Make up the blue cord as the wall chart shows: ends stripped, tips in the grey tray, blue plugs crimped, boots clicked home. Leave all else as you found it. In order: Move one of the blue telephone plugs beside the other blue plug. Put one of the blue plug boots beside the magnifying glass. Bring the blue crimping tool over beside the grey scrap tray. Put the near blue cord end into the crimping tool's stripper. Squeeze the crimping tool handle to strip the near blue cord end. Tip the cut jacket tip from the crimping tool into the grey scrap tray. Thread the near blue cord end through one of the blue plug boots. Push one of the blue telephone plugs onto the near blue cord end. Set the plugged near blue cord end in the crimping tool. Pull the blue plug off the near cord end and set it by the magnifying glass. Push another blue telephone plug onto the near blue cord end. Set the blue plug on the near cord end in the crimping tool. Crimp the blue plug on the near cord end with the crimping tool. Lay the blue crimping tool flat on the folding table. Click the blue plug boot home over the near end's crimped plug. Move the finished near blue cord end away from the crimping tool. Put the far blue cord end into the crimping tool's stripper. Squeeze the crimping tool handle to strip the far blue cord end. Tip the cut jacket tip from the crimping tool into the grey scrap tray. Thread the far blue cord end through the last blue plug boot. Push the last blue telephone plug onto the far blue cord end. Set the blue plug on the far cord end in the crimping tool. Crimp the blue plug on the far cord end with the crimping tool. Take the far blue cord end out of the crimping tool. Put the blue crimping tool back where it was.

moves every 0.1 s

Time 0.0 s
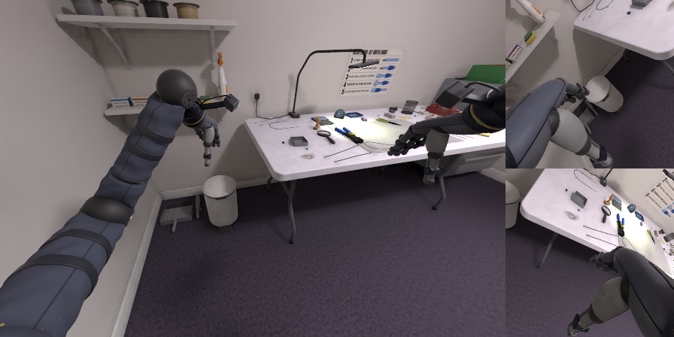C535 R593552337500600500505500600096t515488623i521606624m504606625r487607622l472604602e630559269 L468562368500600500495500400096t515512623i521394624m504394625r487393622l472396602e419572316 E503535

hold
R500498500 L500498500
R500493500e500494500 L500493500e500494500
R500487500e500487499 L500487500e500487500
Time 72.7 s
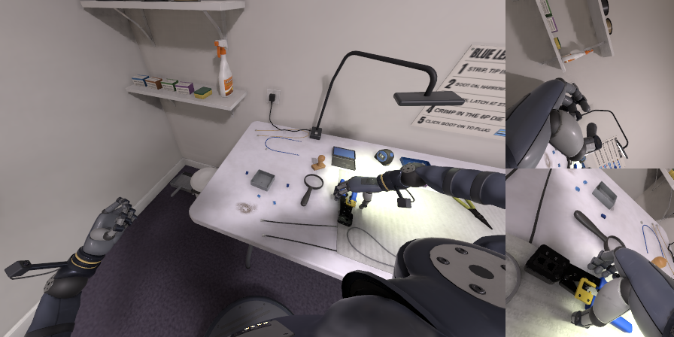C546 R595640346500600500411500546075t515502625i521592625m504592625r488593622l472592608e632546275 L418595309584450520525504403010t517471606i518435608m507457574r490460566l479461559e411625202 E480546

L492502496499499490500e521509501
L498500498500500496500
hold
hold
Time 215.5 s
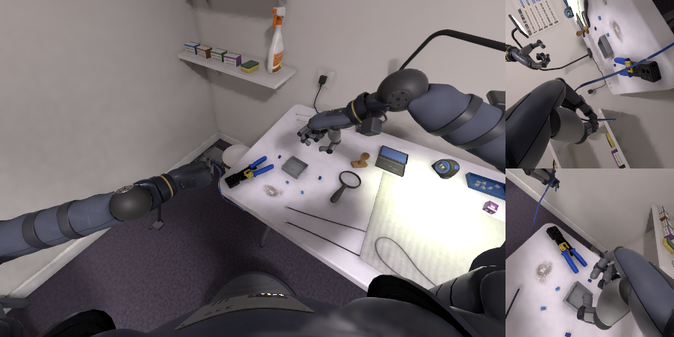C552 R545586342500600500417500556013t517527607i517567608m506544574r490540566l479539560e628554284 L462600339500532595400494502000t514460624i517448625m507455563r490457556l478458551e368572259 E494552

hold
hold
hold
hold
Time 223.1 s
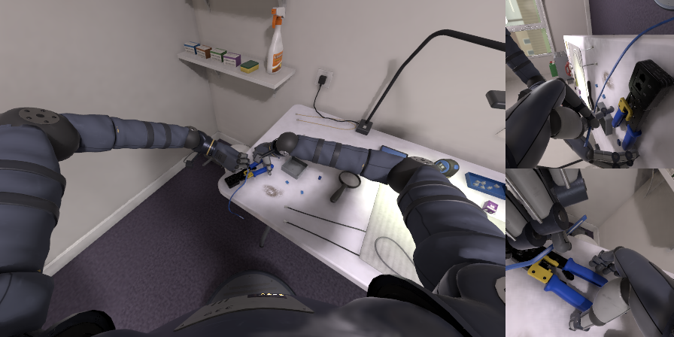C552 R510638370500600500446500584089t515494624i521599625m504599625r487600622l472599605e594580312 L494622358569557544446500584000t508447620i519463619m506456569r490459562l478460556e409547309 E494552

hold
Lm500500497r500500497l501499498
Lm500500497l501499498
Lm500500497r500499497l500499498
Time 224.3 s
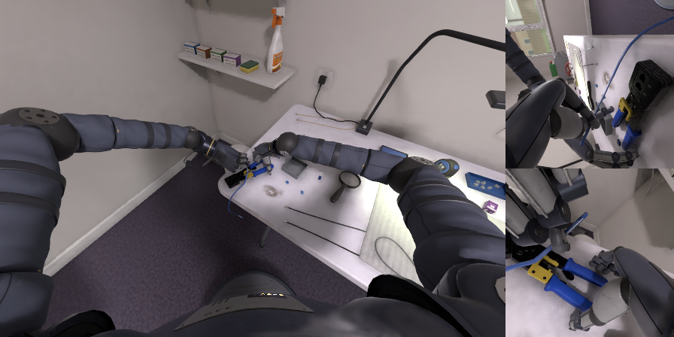C552 R510638370500600500446500584089t515494624i521599625m504599625r487600622l472599605e594580312 L494622358569557544446500584000t508447619i519464619m506454564r490457556l478458551e409547309 E494552

Lm500501498
R502496501
R505490502
R507484504
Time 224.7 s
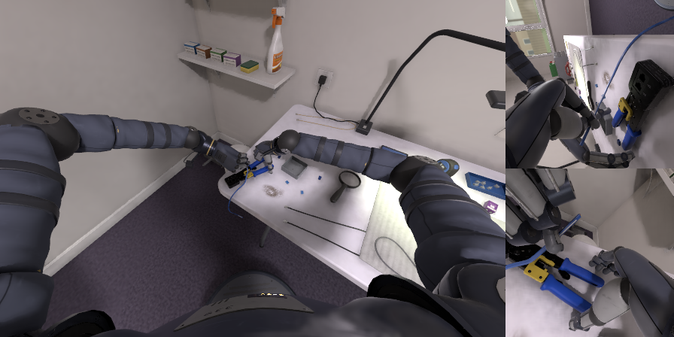C552 R512636371500600500446500584089t515494624i521599625m504599625r487600622l472599605e595579312 L494622358569557544446500584000t508447619i519464619m506454564r490457556l478458551e409547309 E494552

R508483504
R511480506
R519472509
R526467509
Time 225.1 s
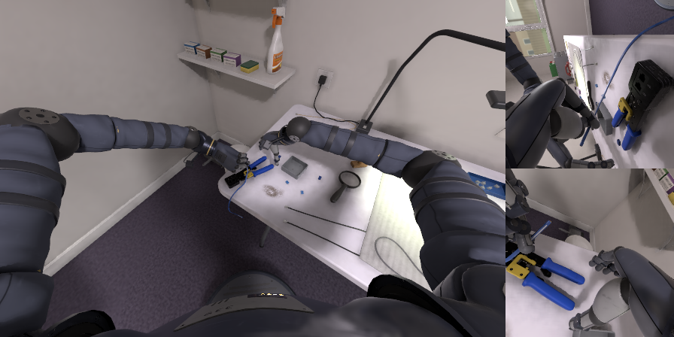C552 R518625374500600500446500584089t515494624i521599625m504599625r487600622l472599605e599574311 L494622358569557544446500584000t508447619i519464619m506454564r490457556l478458551e409547309 E494552

R529470504
R529474495
R528480483
R527486473500499500500e530488476
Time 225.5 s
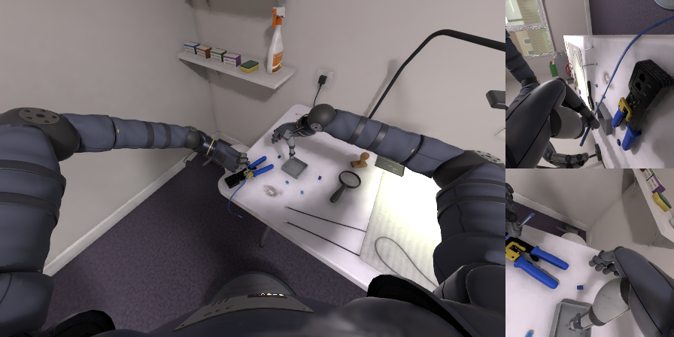C552 R531615370500600500446500584089t515494624i521599625m504599625r487600622l472599605e609568306 L494622358569557544446500584000t508447619i519464619m506454564r490457556l478458551e409547309 E494552

R527491465500498500500e532487471
R527492461
R527493460499498500500
R527493460
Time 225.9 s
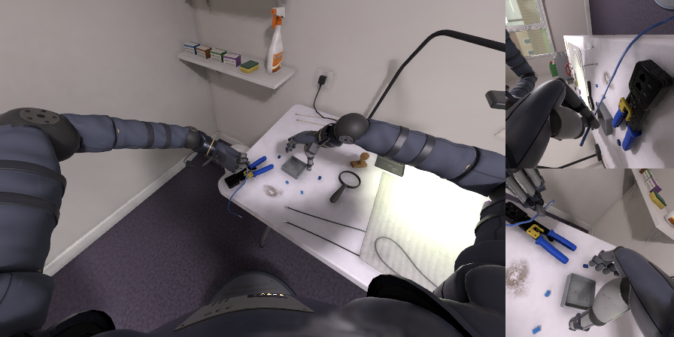C552 R543611353500600501444499583089t515494624i521599625m504599625r487600622l472599605e623563292 L494622358569557544446500584000t508447619i519464619m506454564r490457556l478458551e409547309 E494552

R527493460499498500500
R527493459
R527493459499499500500
R522494467499499500500
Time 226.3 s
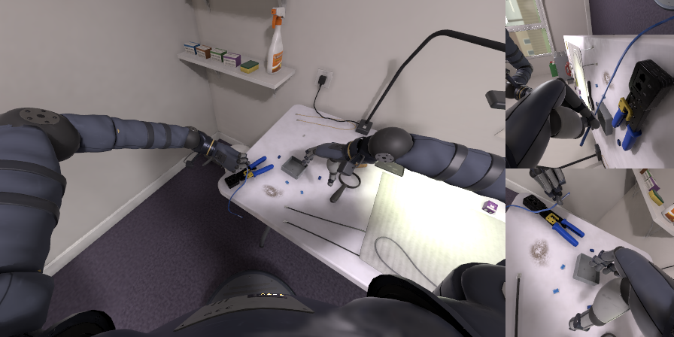C552 R554608336500600501442500582089t515494624i521599625m504599625r487600622l472599605e633556272 L494622358569557544446500584000t508447619i519464619m506454564r490457556l478458551e409547309 E494552

R511497484
hold
hold
hold
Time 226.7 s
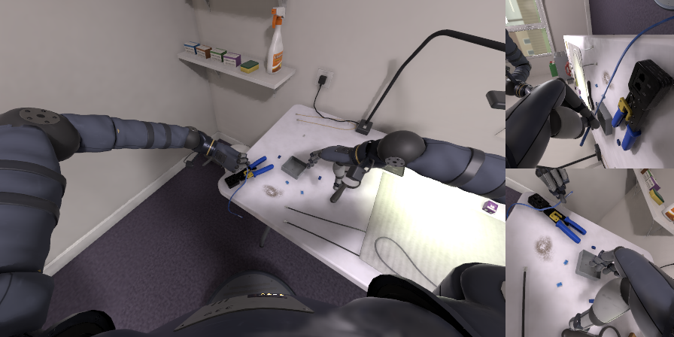C552 R556608334500600500442500581089t515494624i521599625m504599625r487600622l472599605e635554267 L494623358569557544446500584000t508447619i519464619m506454564r490457556l478458551e409547309 E494552

hold
hold
Rt500499500i499501500m500495500r500499500
Rt501497500i498503500m500477494r500483499l501494502
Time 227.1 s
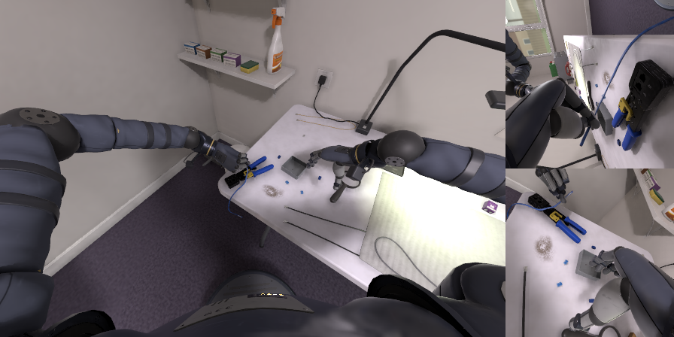C552 R556608334500600500442500581089t515494624i520600625m504595625r488598622l472599605e635554267 L494622358569557544446500584000t508447619i519464619m506454564r490457556l478458551e409547309 E494552

Rt500495499i496502500m501454475r501455486l503470503
Rt500495499i495503499m502455461r502446462l507445485
Ri497503499m502473459r502463450l506451460
Rm501491475r501487463l502477456
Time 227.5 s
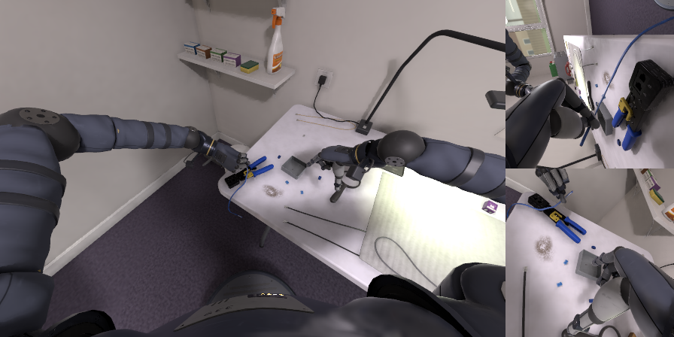C552 R556608334500600500442500581071t515488623i515605624m506544580r490540576l479538579e635554267 L494622358569557544446500584000t508447619i519464619m506454564r490457556l478458551e409547309 E494552

Rm500499490r501499483l501497472
Rm500500497l500501492
Rl501500498 L500498499
Rr500500499l500500498 L498490496e492496496
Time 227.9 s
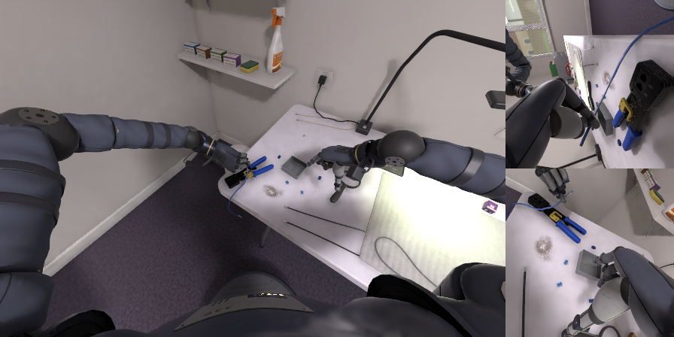C552 R556608334500600500442500581071t515488623i515605624m506544575r490540567l479539562e635554267 L494622358569557544446500584000t508447619i519464619m506454564r490457556l478458551e408547309 E494552

L496479493e486491493
Rl500500498 L495473491e487485493
L496472491e488483492
L496474491e490482492
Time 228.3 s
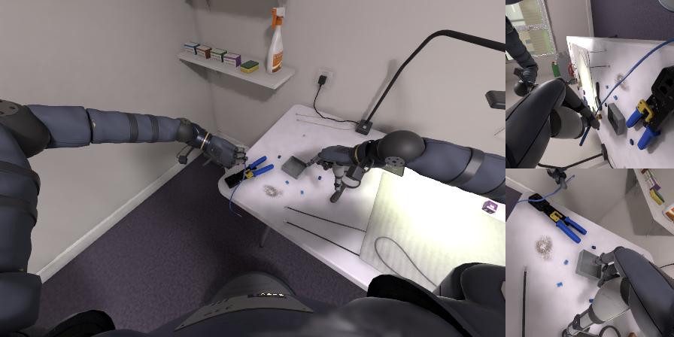C552 R556608334500600500442500581071t515488623i515605624m506544575r490540566l479539560e635554267 L492610354569557545446500584000t508447619i519464619m506454564r490457556l478458551e403541306 E494552

L496473491
L496473491
L496473491
L497473491500501500500
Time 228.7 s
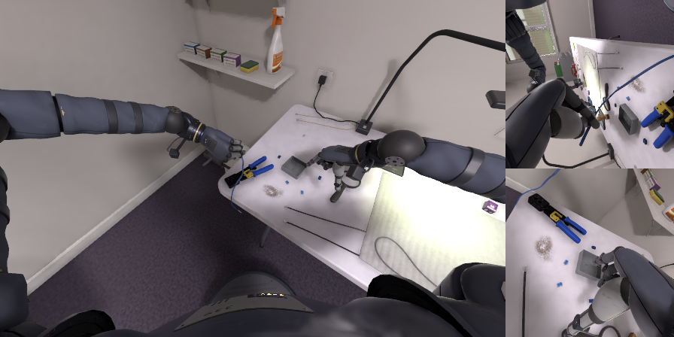C552 R556608334500600500442500581071t515488623i515605624m506544575r490540566l479539560e635554267 L490599350569557544446500584000t508447619i519464619m506454564r490457556l478458551e398532301 E494552

L498473492
L499470492
L500466492
L502464492e499476489
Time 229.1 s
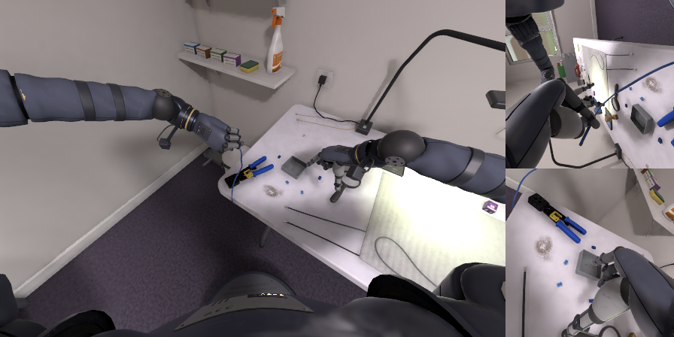C552 R556608334500600500442500581071t515488623i515605624m506544575r490540566l479539560e635554267 L490585346569557544446499584000t508447619i519464619m506454564r490457556l478458551e396524297 E494552

L503464493
L503465493
L503465493
L503464493
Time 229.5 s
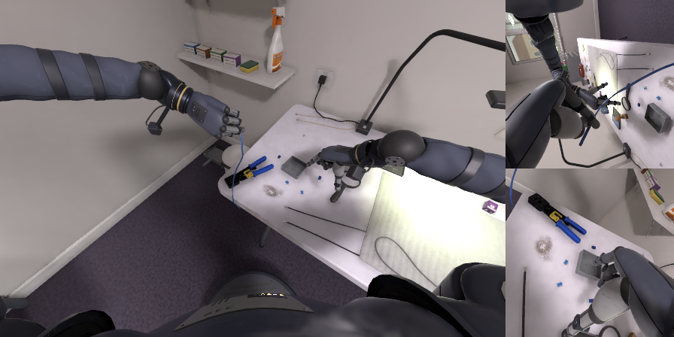C552 R556608334500600500442500581071t515488623i515605624m506544575r490540566l479539560e635554267 L491569343569558544446499584000t508447619i519464619m506454564r490457556l478458551e395515292 E494552

L503464493
L503464493e502481488
L503464493e503481488
L503464493e503483488
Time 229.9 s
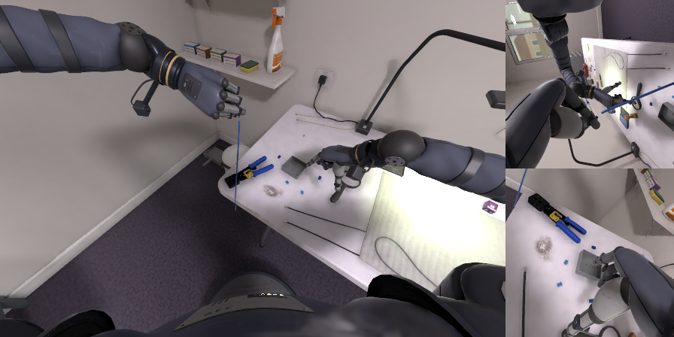C552 R556608334500600500442500581071t515488623i515605624m506544575r490540566l479539560e635554267 L492554340569557544446500584000t508446619i519464619m506454564r490457556l478458551e396506286 E494552

L503462493t508490496e503484488
L504464493e504484489
L505465494e505485490
L506467496e506487492
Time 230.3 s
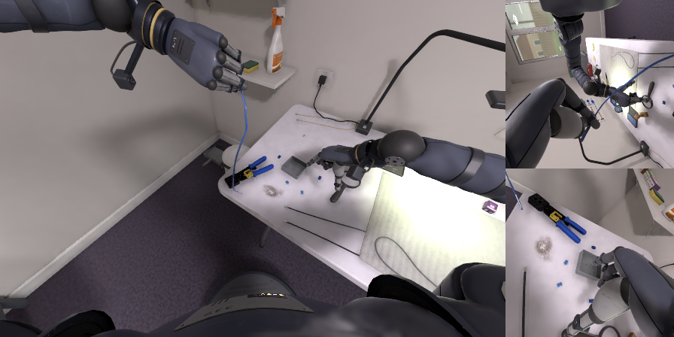C552 R556608334500600500442500581071t515488623i515605624m506544575r490540566l479539560e635554267 L494538338569558544446500584000t508446619i519464619m506454564r490457556l478458551e397499281 E494552

L506469497e507488494
L507470498e509488495
L508470498
L510471499
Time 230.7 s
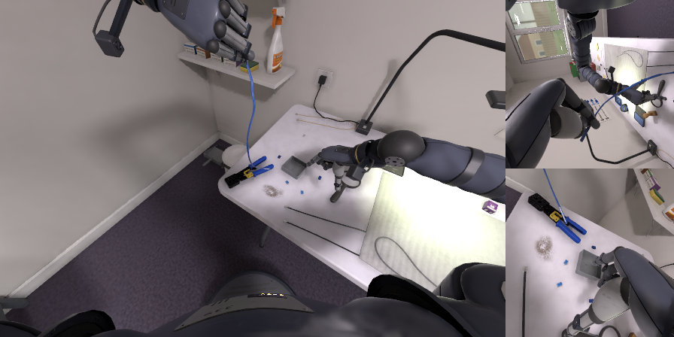C552 R556608334500600500442500581071t515488623i515605624m506544575r490540566l479539560e635554267 L497525337569558544447500585000t508446619i519464619m506454564r490457556l478458551e401494279 E494552

L511473500
L512482500
L513491501
L514497502
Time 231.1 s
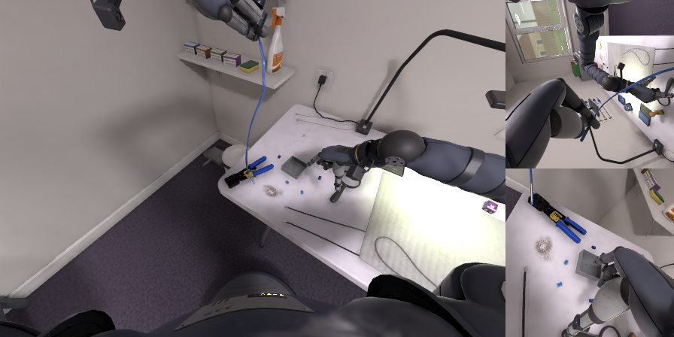C552 R556608334500600500442500581071t515488623i515605624m506544575r490540566l479539560e635554267 L503518337569558544447500585000t508446619i519464619m506454564r490457556l478458551e406491280 E494552

L515500503
L515501503
L515500503
L516500502e513497505
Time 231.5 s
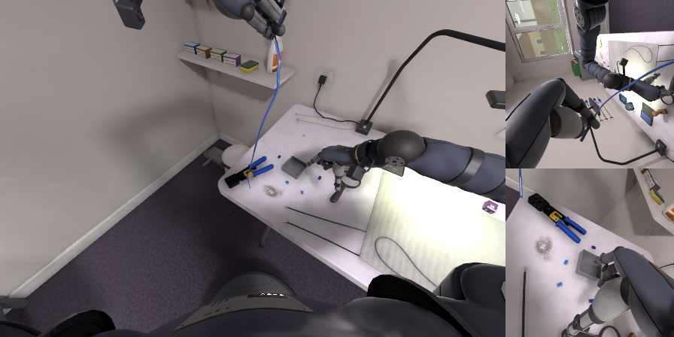C552 R556608334500600500442500581071t515488623i515605624m506544575r490540566l479539560e635554267 L510518338569558544447500585000t508446619i519464619m506454564r490457556l478458551e411491282 E494552

L516500502e513497504
L516500502e513498505
L515500503
L509500502
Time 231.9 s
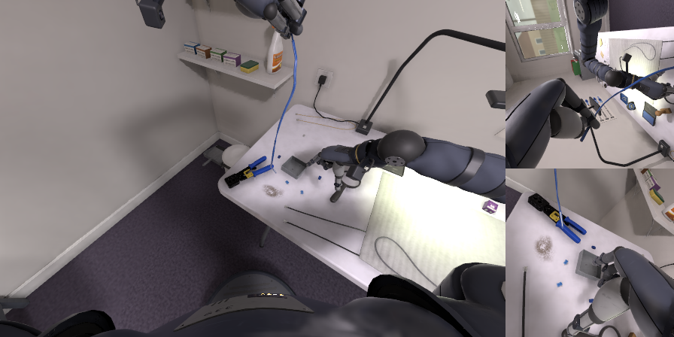C552 R556608334500600500442500581071t515488623i515605624m506544575r490540566l479539560e635554267 L516518339569558544447500585000t508446619i519464619m506454564r490457556l478458551e417490285 E494552

hold
hold
hold
hold
